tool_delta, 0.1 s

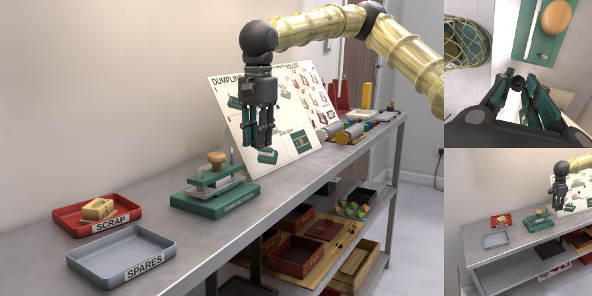R 84 240 972, 1 100 0, -76 1 65, 26. Camera 373, 0 26 97, 100 1 0

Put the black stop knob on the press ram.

R521519473500500474474
